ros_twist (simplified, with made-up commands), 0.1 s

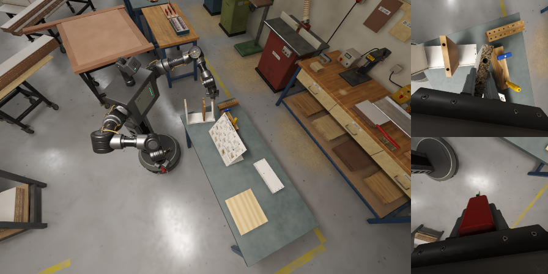R 506 -422 495, -1 1 -100, 99 -15 -1, 42. L 573 365 353, 4 28 -96, 97 23 11, 16. Base. Camera 853 -677 1575, -14 45 -88, 93 36 4

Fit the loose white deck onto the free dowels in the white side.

right_twist: {linear: {x: 0.000, y: 0.000, z: 0.000}, angular: {x: 0.00, y: 0.00, z: 0.00}}
right_gripper: {position: 0.032}
left_twist: {linear: {x: 0.021, y: 0.112, z: -0.122}, angular: {x: 0.07, y: 0.29, z: 0.59}}
left_gripper: {position: 0.000}
cmd_vel: {linear: {x: 0.000, y: 0.000}, angular: {z: 0.00}}
